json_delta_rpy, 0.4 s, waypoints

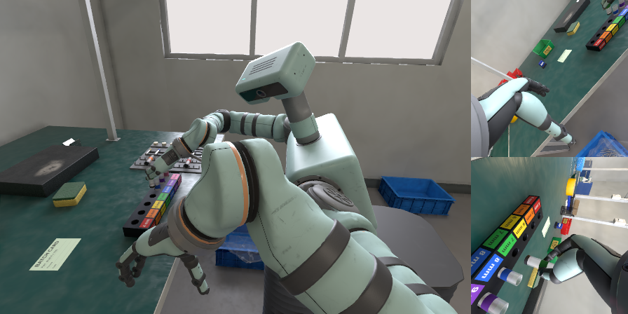R 597 44 103, 73 -20 -66, 27 96 1, 5, tips 14 26 104, 14 51 105, 6 37 53. L 355 435 193, 0 0 -100, -100 0 0, 81, tips 13 10 103, 18 -89 104, 3 -90 105. Base. Camera 224 648 494, 17 -88 -44, -98 -19 1

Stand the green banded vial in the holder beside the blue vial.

{"right": {"position": {"x": -4.0, "y": 4.7, "z": -23.6}, "rotation": {"roll": -1.1, "pitch": -1.1, "yaw": 1.4}, "grip": 0.00, "thumb": {"thumb_x": 1.1, "thumb_y": 14.4, "thumb_z": -4.8}, "index": {"index_x": 1.5, "index_y": -15.1, "index_z": -5.5}, "middle": {"middle_x": 0.0, "middle_y": 0.0, "middle_z": -0.1}}, "left": {"position": {"x": 0.1, "y": -0.5, "z": 0.2}}}
